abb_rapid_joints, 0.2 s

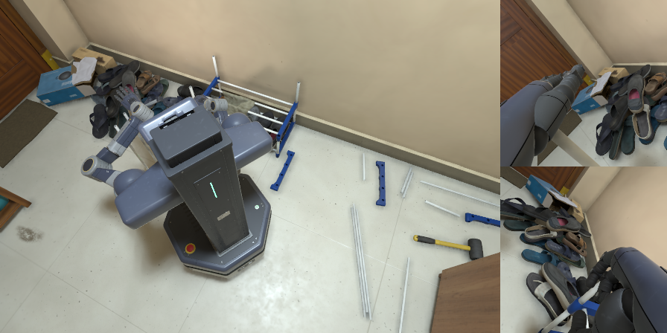R joints -24 17 41 106 22 -71 -36, 540 -200 348, 33 11 -94, 90 27 34, 18, tips 17 24 106, 17 70 108, 7 43 74, -10 40 66, -22 39 59. L joints 22 73 -76 96 13 -86 71, 613 67 499, 45 5 -89, -89 -11 -45, 29, tips 56 -104 75, 27 -141 100, 4 -153 102, -17 -145 97, -40 -123 85. Torso joints 17. Base. Camera -518 56 1586, 43 -22 -88, -54 -84 -5
T_ROB_R: MoveAbsJ [-24.2,16.6,41.4,105.7,21.8,-71.2,-35.7], vmax, fine, tool0;
T_ROB_R: g_MoveTo 17.9;
T_ROB_R: Set_thumb [16.9,23.8,106.4];
T_ROB_R: Set_index [17.0,70.0,107.5];
T_ROB_R: Set_middle [6.6,43.4,74.4];
T_ROB_R: Set_ring [-10.3,40.2,66.1];
T_ROB_R: Set_little [-21.6,39.5,59.4];
T_ROB_L: MoveAbsJ [22.0,73.3,-75.6,96.2,13.2,-85.6,70.6], vmax, fine, tool0;
T_ROB_L: g_MoveTo 28.5;
T_ROB_L: Set_thumb [55.7,-103.5,74.5];
T_ROB_L: Set_index [26.7,-140.8,100.4];
T_ROB_L: Set_middle [4.1,-153.3,102.0];
T_ROB_L: Set_ring [-17.3,-145.0,97.2];
T_ROB_L: Set_little [-40.1,-123.1,84.7];
Set_torso [16.9];
Set_base [0.0,0.0,0.0];

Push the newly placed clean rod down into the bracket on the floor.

T_ROB_R: MoveAbsJ [-24.1,16.8,41.4,105.9,21.7,-71.5,-35.6], vmax, fine, tool0;
T_ROB_R: g_MoveTo 18.0;
T_ROB_R: Set_thumb [16.9,23.7,106.4];
T_ROB_R: Set_index [16.7,70.7,107.3];
T_ROB_R: Set_middle [6.6,43.7,74.0];
T_ROB_R: Set_ring [-10.3,40.1,66.0];
T_ROB_R: Set_little [-20.9,39.6,58.9];
T_ROB_L: MoveAbsJ [22.2,72.3,-76.6,96.0,10.5,-84.4,71.8], vmax, fine, tool0;
T_ROB_L: Set_thumb [55.4,-104.0,74.0];
T_ROB_L: Set_index [26.5,-143.0,97.4];
T_ROB_L: Set_middle [4.0,-153.3,101.9];
T_ROB_L: Set_ring [-17.2,-145.0,97.1];
Set_base [0.1,0.1,0.0];
